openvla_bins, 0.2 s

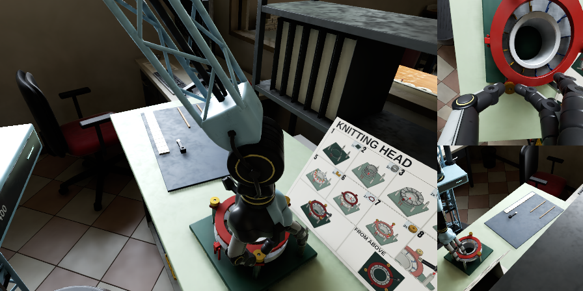R 85 226 577, 10 79 61, 84 -39 36, 17, tips 0 -22 175, 30 95 176, 0 18 177, -30 94 176. Base. Camera 632, 0 -82 -57

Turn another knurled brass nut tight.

128 128 128 128 128 128 7 128 114 134 128 128 128 128 149 138 128 128 128 128 128 128
